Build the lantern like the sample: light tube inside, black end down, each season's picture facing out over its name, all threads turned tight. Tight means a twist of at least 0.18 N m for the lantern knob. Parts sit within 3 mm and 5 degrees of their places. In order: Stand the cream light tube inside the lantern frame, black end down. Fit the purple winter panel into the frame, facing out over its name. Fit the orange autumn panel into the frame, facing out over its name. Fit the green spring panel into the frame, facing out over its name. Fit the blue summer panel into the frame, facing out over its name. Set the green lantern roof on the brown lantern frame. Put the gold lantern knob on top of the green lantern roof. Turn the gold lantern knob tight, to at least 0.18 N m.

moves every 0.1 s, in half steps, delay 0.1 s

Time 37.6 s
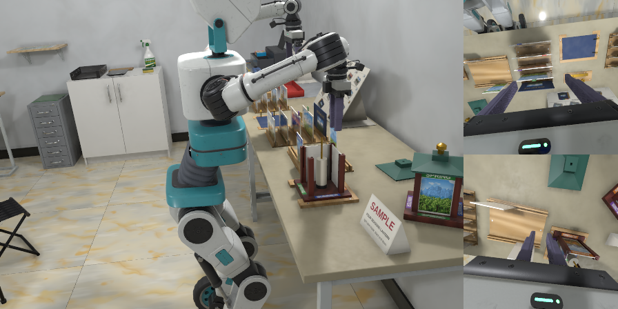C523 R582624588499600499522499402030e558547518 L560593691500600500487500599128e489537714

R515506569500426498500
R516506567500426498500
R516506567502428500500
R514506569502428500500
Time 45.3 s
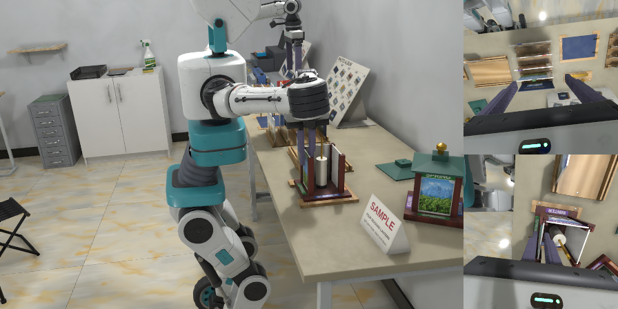C523 R550637547500600500600500509018e539565473 L560593691500600500487500599128e489537714

R500476500
R500448500
R500416500
R501398504500500500512
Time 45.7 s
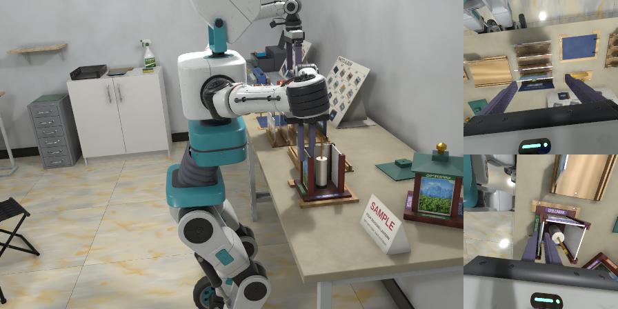C523 R550632547500600500600500509018e538563473 L560593691500600500487500599128e489537714

R502406529e515450532
R503430560e536444557
R505476589e558456582
R507518606e568476601
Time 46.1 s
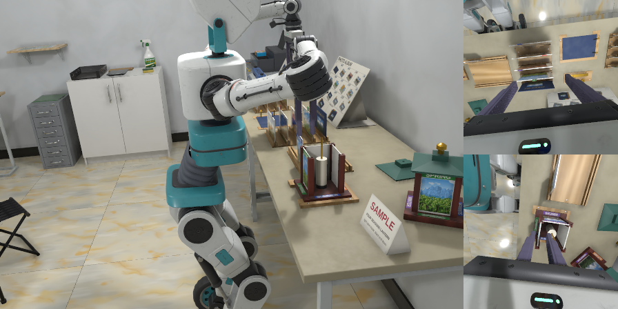C523 R550612553501600500600499509030e541552479 L560592691500600500487500599128e490537714

R508540612e566490609
R508544612e555496611
R508544612e547504611
R507544608e538512607
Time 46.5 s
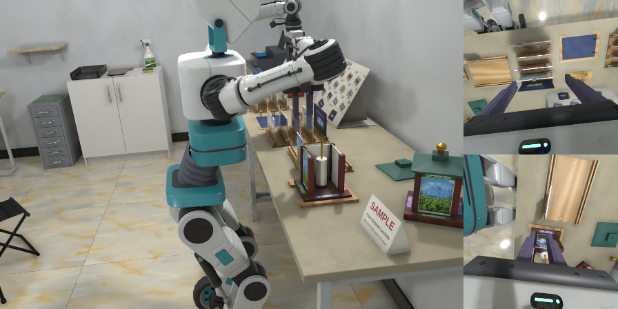C523 R551618577500600499600500509030e555548503 L560593691500600500487500599128e490537714

R504540583e525516583
R502534554e513514550
R503520525e505508522
hold
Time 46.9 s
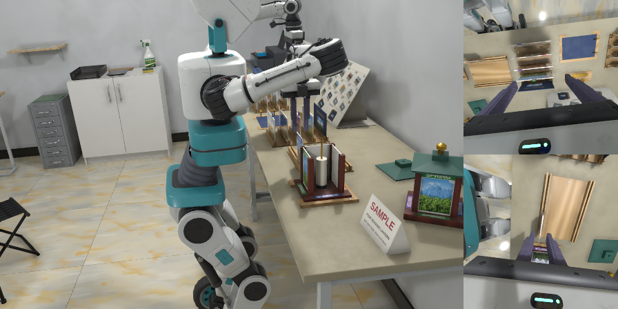C523 R552626595500600499600500509030e560551521 L560593691500600500487500599128e489537714

R502502500
hold
hold
hold
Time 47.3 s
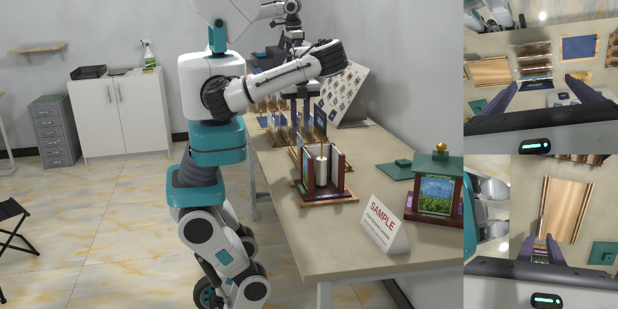C523 R552627596500600500600500509030e561551522 L560593691500600500487500599128e489537714

R500512500
R500526500
R500544500
R500554500
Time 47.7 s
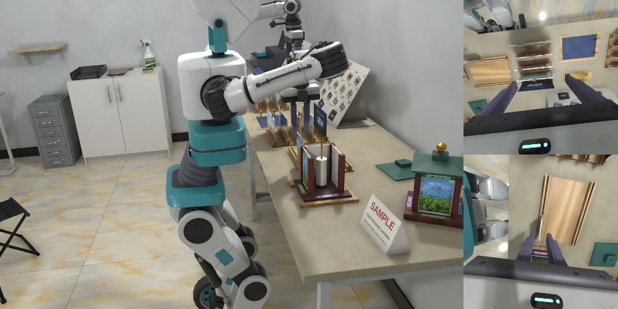C523 R552631596500600500600500509030e561553522 L560593691500600500487500599128e489537714

R500548500
R500534500
R500516500
hold
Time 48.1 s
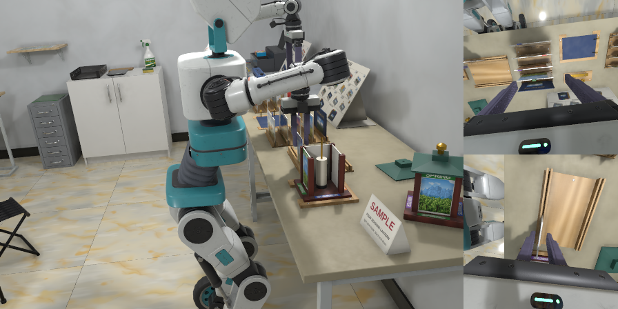C523 R552641596500600500600500509030e563558523 L560593691500600500487500599128e489537714

hold
R500500500500500500470
hold
hold
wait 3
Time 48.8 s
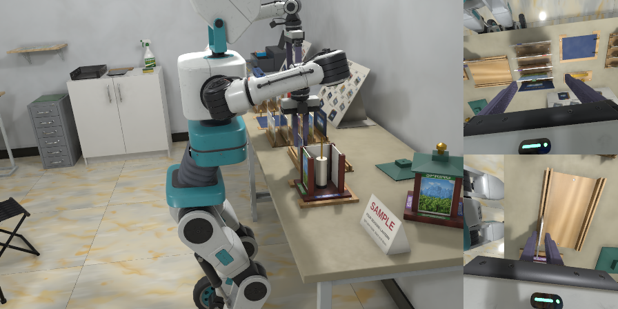C523 R552641596500600500600500509011e563558523 L560593691500600500487500599128e489537714

hold
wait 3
R500474500
R500442498500496500500
R503412484500478500500
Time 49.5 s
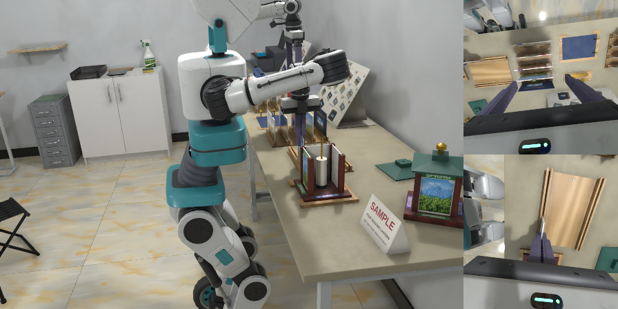C523 R552639596501600500600499509002e562557523 L560593691500600500487500599128e489537714

R505394466500456502500
R508392444500444502500e477466439
R512400427498438500500e473474428
R515406415498434500500e470484424
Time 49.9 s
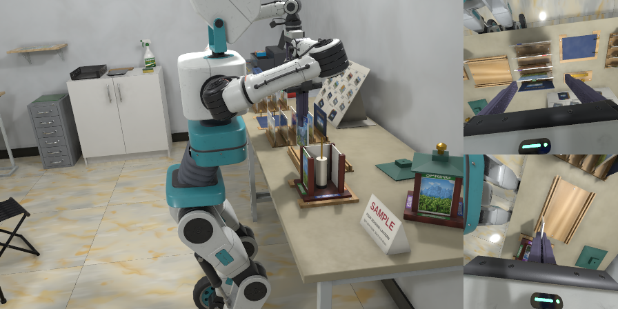C523 R554617589500600501593500536002e558549513 L560593691500600500487500599128e489537714

R514412409498432502500e467492425
R516424401498434502500e464500422
R517436393498434500500e452496420
R519452385498434500500e439492415
